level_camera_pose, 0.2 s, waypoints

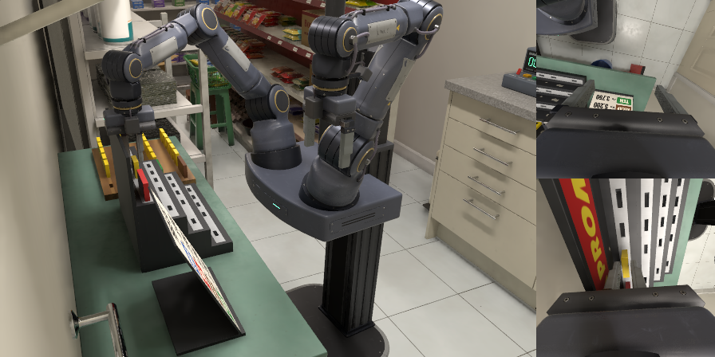R -325 495 1101, 0 100 1, 92 0 39, 18. L 117 393 911, 0 100 0, 49 0 -87, 110. Base. Camera 724, 0 45 89, 100 0 0
R419624525500600501592500539018 L529598478500600500549500413110 B500500500

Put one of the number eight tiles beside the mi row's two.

R419621526
